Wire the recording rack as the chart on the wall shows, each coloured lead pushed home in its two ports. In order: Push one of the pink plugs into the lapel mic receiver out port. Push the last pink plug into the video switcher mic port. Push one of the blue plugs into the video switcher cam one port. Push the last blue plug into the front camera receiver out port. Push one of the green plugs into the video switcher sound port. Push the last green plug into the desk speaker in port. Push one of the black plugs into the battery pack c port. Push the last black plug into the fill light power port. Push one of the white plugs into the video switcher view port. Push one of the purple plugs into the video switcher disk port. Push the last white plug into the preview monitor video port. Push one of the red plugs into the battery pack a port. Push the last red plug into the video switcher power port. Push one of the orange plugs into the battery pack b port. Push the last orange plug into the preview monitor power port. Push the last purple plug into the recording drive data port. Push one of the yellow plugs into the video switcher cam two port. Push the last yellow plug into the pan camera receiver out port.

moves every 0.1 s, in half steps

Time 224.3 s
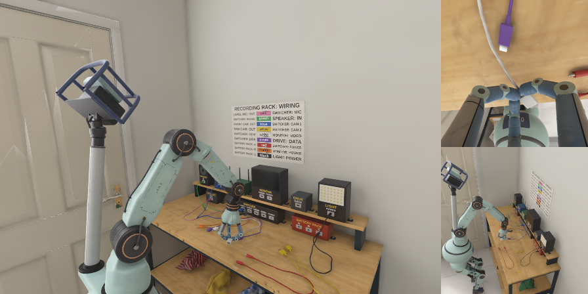C509 R502648492485599496510497401005t500501631i515509631m489506631e459526460

R500536500i493496496
R500530500
R500516500
R500506500t500504497
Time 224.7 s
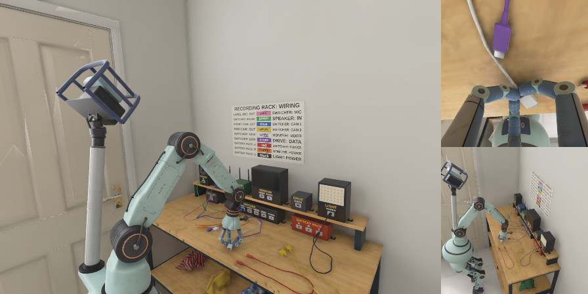C509 R502654492485599496510497401005t500501631i515509631m489506630e462528462

hold
hold
Ri493496496
Rt500497500i496498498m501499499
Rt500484502i502501500m495503501
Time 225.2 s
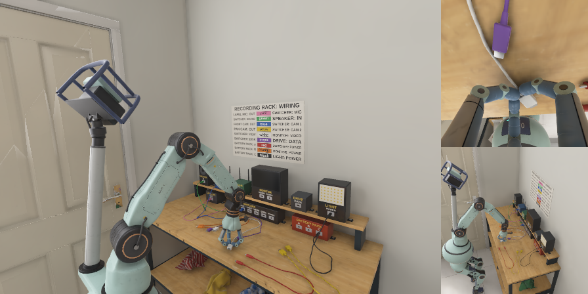C509 R502654492485599496510497401004t500500631i515508631m488506631e462528462

Rt500476502i506504501m490506502
Rt500478502i507505501m490507502
hold
Rt500495500m497502501
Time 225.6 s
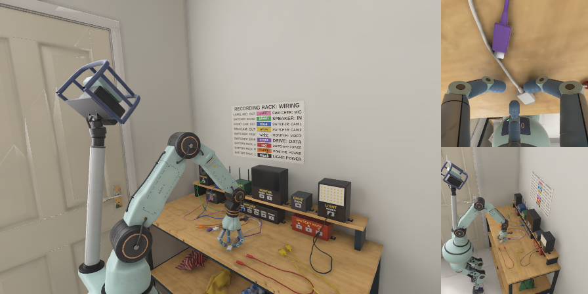C509 R502654492485599496510497401033t500476633i522513632m478512633e462528462

Rt500499499
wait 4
Ri499500500
hold
hold
R500492500
R499484497
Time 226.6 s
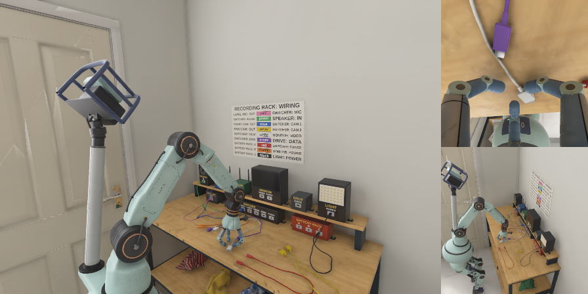C509 R502653492485599496510497401034t500475632i521513632m478513633e462528462

R497474494
R497468489
R496468482
R495472476
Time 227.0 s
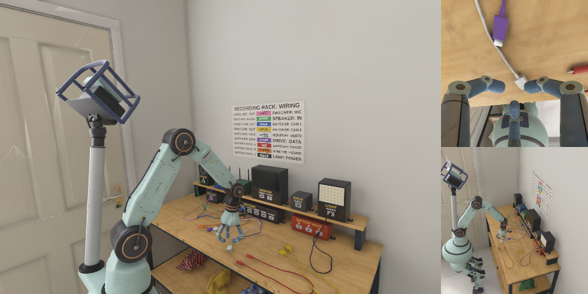C509 R501647489486599496510497401034t500475632i521513632m478513633e458525458

R496482484
hold
hold
hold
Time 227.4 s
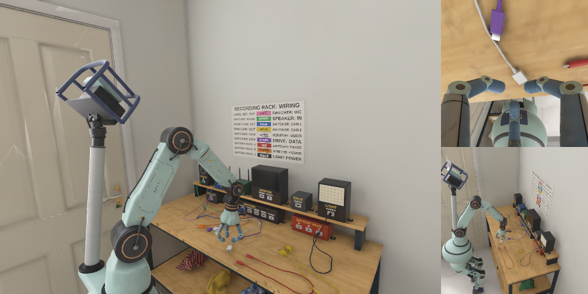C509 R501645488485599496510497401034t500475632i521513632m478513633e457523457

R504512509t500498500i502501500m499501499
R505524519
R505530519t500498500
R504532514
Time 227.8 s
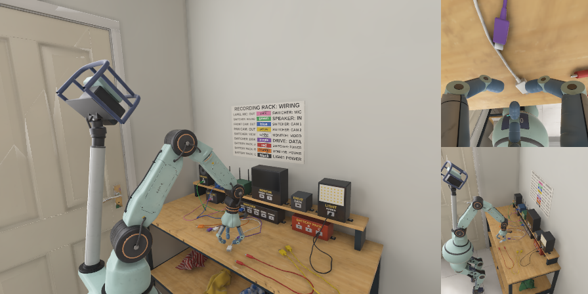C509 R502650491485599495511497401037t500473632i523514632m477513632e460526460

R502530508
R501526503
R500520500
R498516499
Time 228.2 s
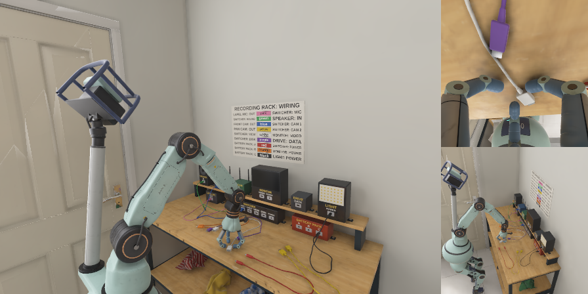C509 R502656492485599496510497401038t500473632i523514632m477513632e463529462

hold
R500504500i501500501
hold
Ri501500502
Rt500505500i498498502m504498500
hold
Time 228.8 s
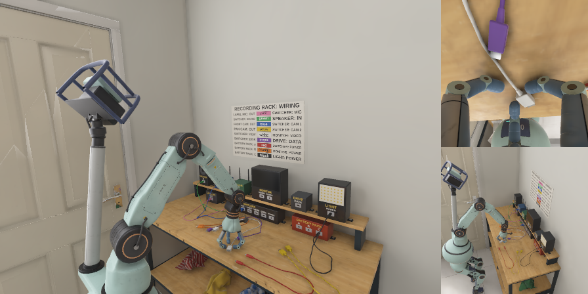C509 R502656492486599496510497401034t500475632i522513631m478513632e463529462

Ri497498501m504498500
Rt500503500i497498501m504498500
Rt500503500i497498501m504498500
Ri497498501m504497500
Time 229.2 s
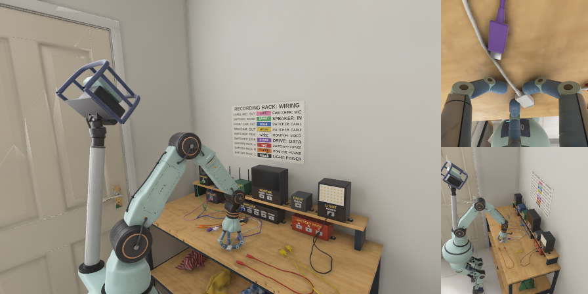C509 R502656492486599496510497401026t500480632i519512632m482510633e463529462

Rt500503500i501500501m499500500
Rt500503500
Rt500504500
Rt500504500
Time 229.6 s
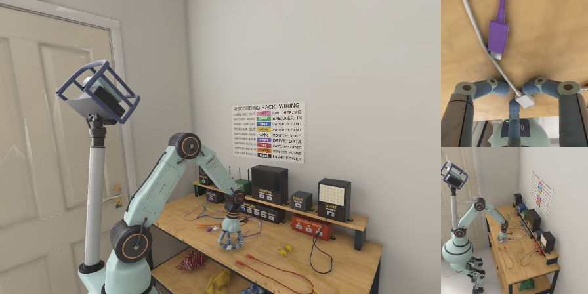C509 R502656492486599496510497401024t500483632i519512631m481510633e463529462

Rt500504500
Rt500504500
Rt500503500
Rt500503500
Rt500504500
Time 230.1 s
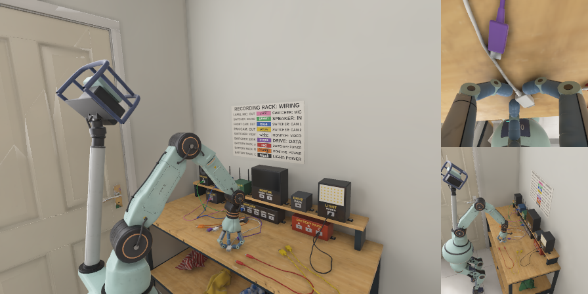C509 R502656492486599496510497401021t500488632i519512631m481511633e463529462

hold
Rt500504500
Rt500504500
Rt500504500
